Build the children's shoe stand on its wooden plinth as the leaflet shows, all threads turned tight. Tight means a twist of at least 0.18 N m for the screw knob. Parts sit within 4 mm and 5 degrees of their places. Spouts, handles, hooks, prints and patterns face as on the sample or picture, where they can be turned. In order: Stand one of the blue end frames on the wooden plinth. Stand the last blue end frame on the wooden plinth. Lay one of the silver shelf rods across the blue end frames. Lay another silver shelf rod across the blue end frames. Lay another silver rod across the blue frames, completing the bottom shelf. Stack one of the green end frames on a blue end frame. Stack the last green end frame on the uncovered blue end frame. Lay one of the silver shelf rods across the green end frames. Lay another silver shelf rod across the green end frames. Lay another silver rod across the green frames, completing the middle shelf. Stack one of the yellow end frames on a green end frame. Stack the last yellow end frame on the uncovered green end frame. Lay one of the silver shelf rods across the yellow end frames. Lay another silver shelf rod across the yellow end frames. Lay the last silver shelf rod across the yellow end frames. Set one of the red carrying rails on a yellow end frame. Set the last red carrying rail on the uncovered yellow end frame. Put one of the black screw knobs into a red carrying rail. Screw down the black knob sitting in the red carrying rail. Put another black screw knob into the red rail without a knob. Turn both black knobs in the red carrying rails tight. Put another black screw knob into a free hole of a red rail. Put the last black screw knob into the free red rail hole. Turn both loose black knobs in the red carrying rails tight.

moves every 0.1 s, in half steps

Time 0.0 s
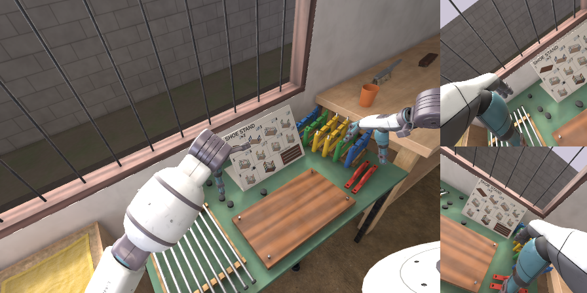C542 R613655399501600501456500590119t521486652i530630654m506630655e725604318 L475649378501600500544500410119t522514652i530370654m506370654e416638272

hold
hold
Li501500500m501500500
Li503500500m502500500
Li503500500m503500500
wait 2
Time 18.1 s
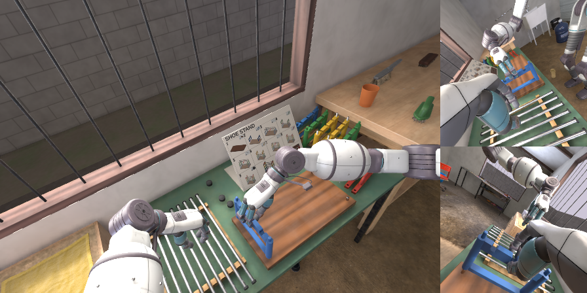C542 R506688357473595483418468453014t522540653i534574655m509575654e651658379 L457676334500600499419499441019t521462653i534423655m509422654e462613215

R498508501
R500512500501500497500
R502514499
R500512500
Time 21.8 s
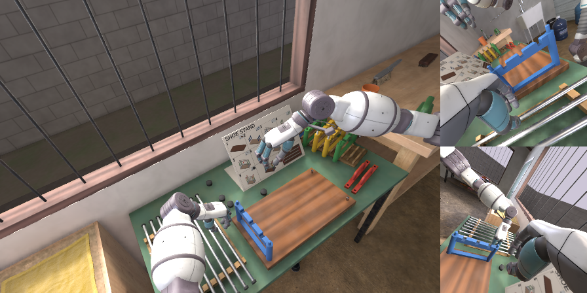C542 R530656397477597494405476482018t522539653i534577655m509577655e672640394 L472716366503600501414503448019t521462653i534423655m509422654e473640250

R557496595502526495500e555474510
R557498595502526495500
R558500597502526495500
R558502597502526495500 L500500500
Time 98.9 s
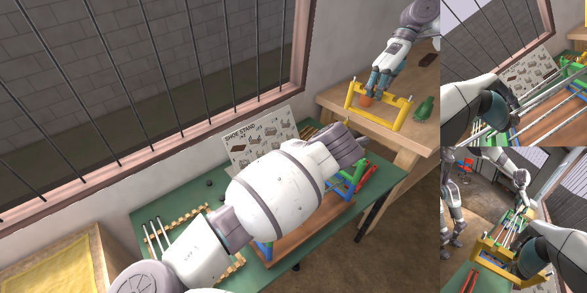C542 R627617428498600498414497449012t521541653i534574655m509574654e733604387 L544643368499600503547503412008t521457653i534428655m509428654e461601271

L598538521500488500500e554546618
L583550517500492500500e551546591
L551554510e535540552
L522544505500498500500e519528518
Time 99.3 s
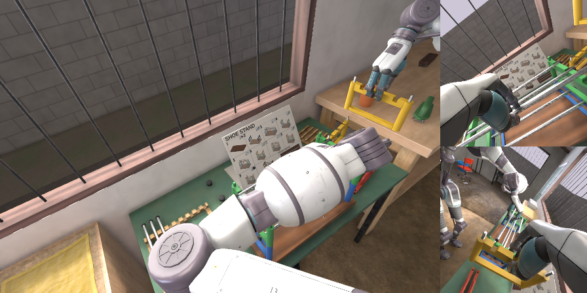C542 R628617428498600498414497449012t521541653i534574655m509574654e733604388 L558653371499600503551503414008t522457653i534428655m509428654e471610290

L504526500
L499508498500500500500
hold
hold
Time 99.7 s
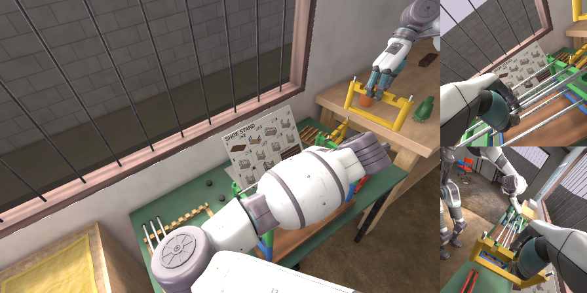C542 R627617428498600499414497449012t521541653i534574655m509574654e733604387 L559655371499600503552503414008t522457653i534428655m509428654e472612290

hold
hold
L499508498
L499516498
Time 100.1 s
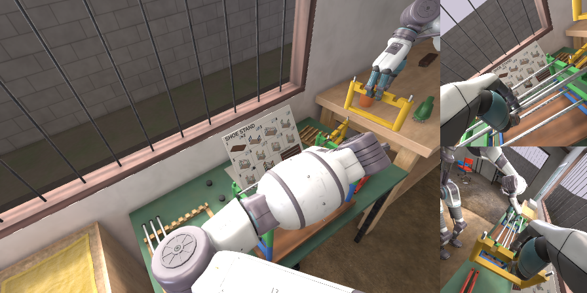C542 R627617428498600498414497449012t521541653i534574655m509574654e733604387 L559657371499600503552503414008t522457653i534428655m509428654e472612290

L499522498
L500520500502500499500
L500520500
L500516500
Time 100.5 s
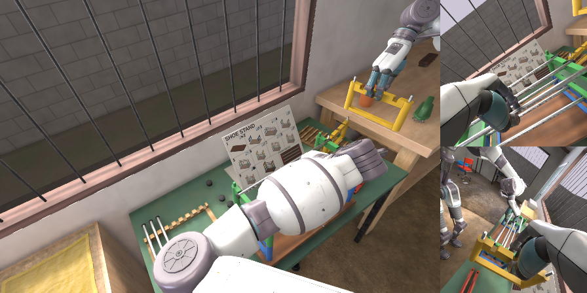C542 R627617428498600498414497449012t521541653i534574655m509574654e733604387 L559661371499600504552503414008t522457653i534428655m509428654e472615289

L500514500
L500514500
hold
hold
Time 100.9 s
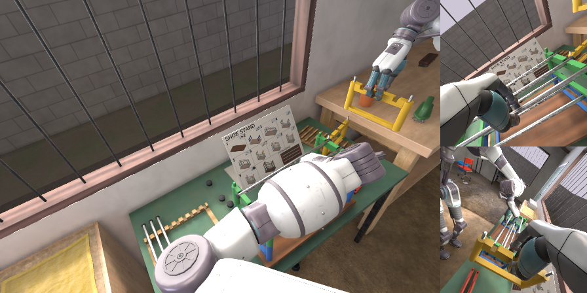C542 R627617428498600498414497449012t521541653i534574655m509574654e733604387 L559663371499600504552503414008t521457653i534429655m509428654e472616288

hold
L500500500
Lt501491498i499505498m500504498
L500504500t500497499i500502499m500501499
L500504500t500501500i500499500m500499500
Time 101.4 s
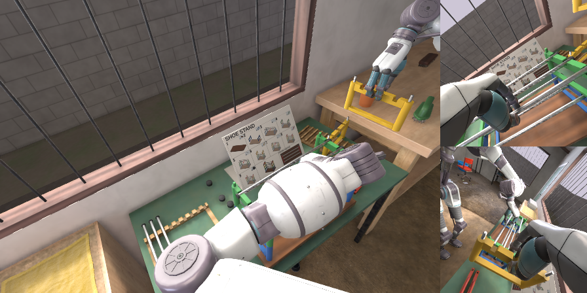C542 R627617428498600498414497449012t521541653i534574655m509574654e733604387 L559663371499600504552504414009t521457653i534428655m509428654e472617288

L500504500
Li500499500m500499500
Lt500501500i500499500m500499500
R497500499 L499496498t500503500i500497500m500497500
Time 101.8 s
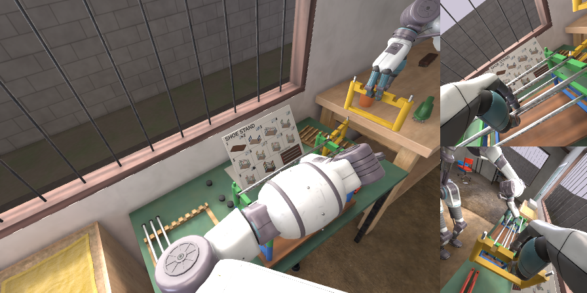C542 R627617428498600498414497449012t521541653i534574655m509574654e733604387 L559664371499600504552504414012t521459653i534427655m509427655e472617288

R482500489 L499480498t500507500i500492500m500494500e495482504
R461500476 L495464498500502500500i500492500m500493500
R433500460 L472458491500504500500
R412504448 L443466477499508498500t500497500i499502500m500502500
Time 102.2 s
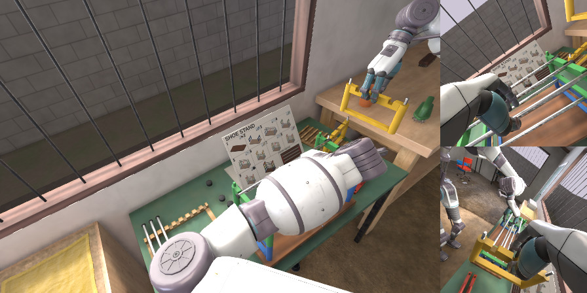C542 R620617423498600498414497449012t521541653i534574655m509574654e729606390 L557658370499600504550504414026t521465653i534419655m509420655e470612286

R400502440e443520528 L417472468499520498500e444452392
R397498437 L406480464499530498500m500503500e442444364
R398500437500502500500 L410486466500536500500i500502500e452446357
R401502438 L420492470500538500500e465452362
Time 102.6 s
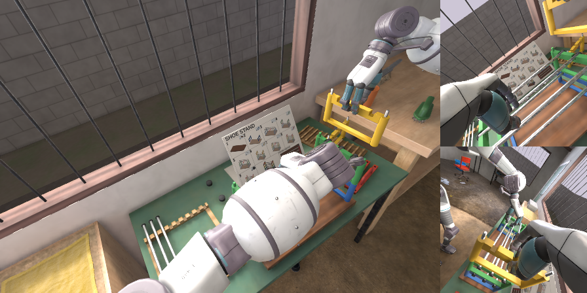C542 R599618411498600498414498450012t521541653i534574655m509574654e715610396 L539653363499600503533503406019t521462653i533422655m509423655e459602261

R403502441 L426494472499538498500e477456372
R402502444499500503500 L426496472499538498500e484458380
R400504440 L424498473499540498500e491460390
R400502440t503511497 L424498473499540498500e497460402
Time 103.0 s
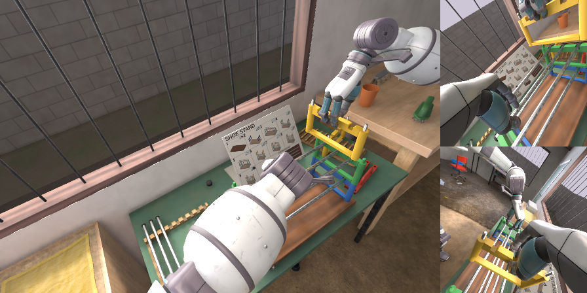C542 R578619399498600498413497450012t521541653i534574655m509574654e698614401 L523653358500600502506502400019t521462653i533423655m509423655e455593237

R400502440 L426498472499538498500
R400502440 L428498473499536498500
R400500440499502503500 L435496477500532500500
R400502440 L438498480500532500500
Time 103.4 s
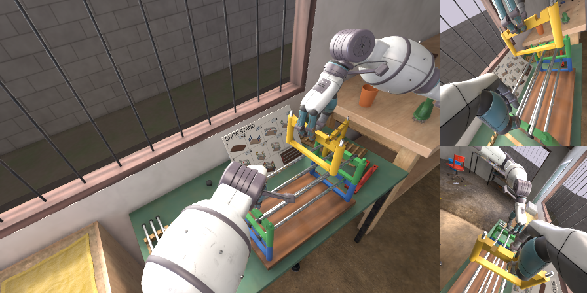C542 R557619386498600497413497450012t522541653i534574655m509574654e677617405 L508652352500600502480502402019t521462653i533423655m509423655e456587221

R401502442 L435500477497534499500
R400504440 L429498475499536498500
R400506440 L426498472500536500500
R400506440 L426500472500538500500
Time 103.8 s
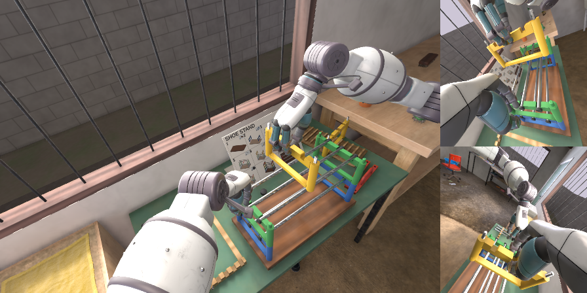C542 R536620374498600497413496451012t522541653i534574655m509574654e656618404 L494652347501600502456502410019t521462653i533423655m509423655e457585213

R402508439 L428500472498540501500
R403512441 L428498473498540501500
R404516445499502503500 L424498473498538501500e499494503
R412520448 L419498471498538501500
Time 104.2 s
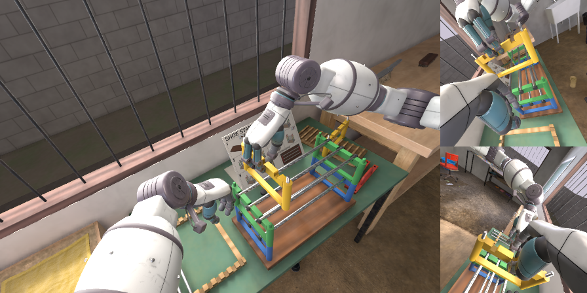C542 R515623362498600497413496451012t522541653i534574655m509574654e635618401 L478651341501600501433501426019t521462653i533423655m509423655e457585212

R437528463 L413498467499534503500
R464532479 L412500466499526503500
R489522494 L426500472496516502500
L448498482496508502500
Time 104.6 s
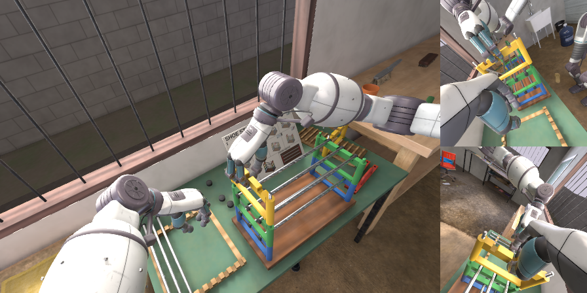C542 R505628356497600497413496451012t522541653i534574655m509574654e627621397 L460651334500600501420501440018t521462653i533423655m509423655e457585212

R503500503501500502500 L476500491
L492500497
hold
hold
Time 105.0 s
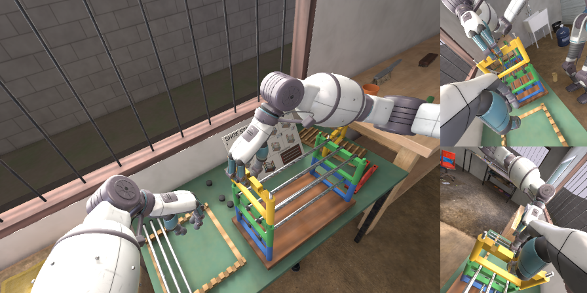C542 R506628356496600497413495451012t522541653i534574655m509574654e628621397 L457651333500600500419500441018t521462653i533423655m509423655e457585213

R500504500500498500500
R500510500
R500512500500498500500
R500512500500498500500
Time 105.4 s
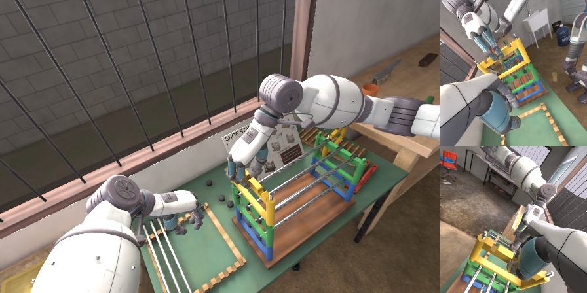C542 R506630356496600497413495450012t522541653i534574655m509574654e628622397 L457651333500600500419500441018t521462653i533423655m509423655e457585213

R500510500500498500500
R499512498
R500512500e503500503
R500512500
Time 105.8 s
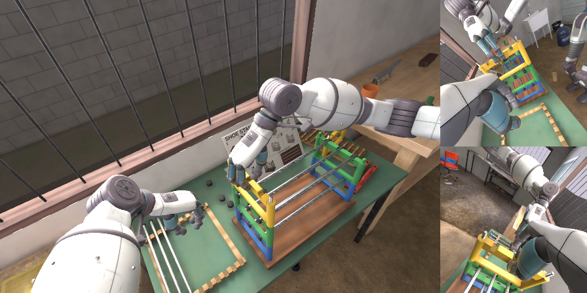C542 R506632356496600497414495450012t522541653i534574655m509574654e628623397 L457651333500600500419500441018t521462653i533423655m509423655e457585213

hold
hold
hold
R500506500t501511497
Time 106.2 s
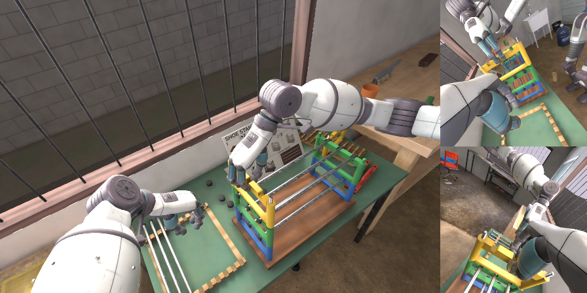C542 R506633356496600497414495450012t522541653i534574655m509574654e629623397 L457651333500600500419500441018t521462653i533423655m509423655e457585213

R500512500
R500514500
R500514500
R500514500 L500500500
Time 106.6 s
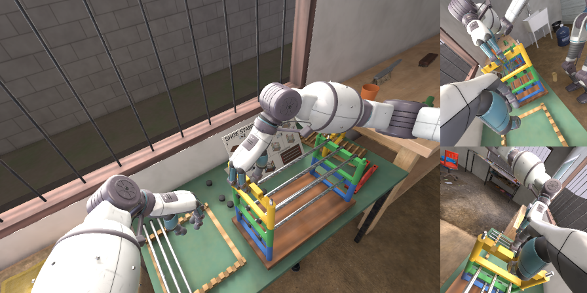C542 R506636356496600497414495450012t521541653i534574655m509574654e629624396 L457651333500600500419500441018t521462653i533423655m509423655e457585213

R500514500
R500510500
hold
hold
hold
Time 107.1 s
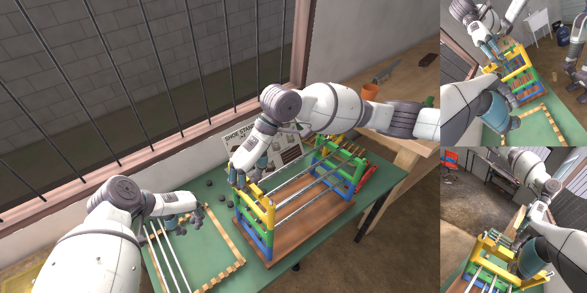C542 R506636356496600497414495450012t521541653i534573655m509574654e629625396 L457651333500600500419500441018t521462653i533423655m509423655e457585213

R498506501t501505499i499496499m500498499 L490516502
R498504501t499500500i500499500m500499500 L480534505
R498504501t500499500i500501500m500501500 L468560508500502500500e497510521
L460576509502502499500
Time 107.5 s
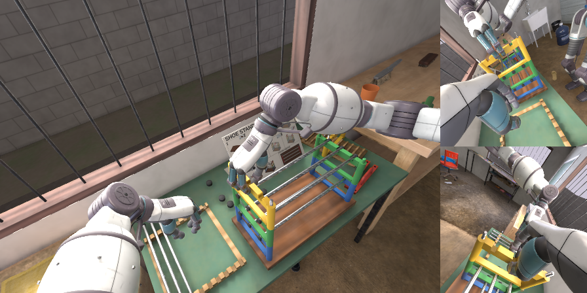C542 R506636356496600497414495450015t521540653i534574655m509575654e629624396 L453660334500600500419500441018t521462653i533423655m509423655e457587215

Rt500499500i500501500m500501500 L454586510502504499500
R500500500i500502500m500502500 L454590510502504499500
R500480500t500495500i500506500m500506500 L454590510502504499500
R501460502t500492500i500509500m500507500 L454590510502504499500e499534547
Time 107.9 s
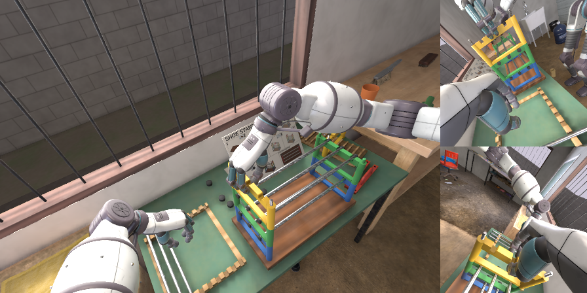C542 R506634356496600497414495450022t521536653i534579655m509579654e629624396 L443679336502600501417502444018t521462653i533423655m509423655e456594223

R512452512t500495500i500506500 L454592510500506500500e500534553
R527460525t500503500i500497499m500498500 L454592510e503540556
R549478550500504500500t501505500i500496499m500499500 L458594508500504500500e506546557
R567490569500506500500t501508499i499495499m500497499 L458590510503504501500e509546558
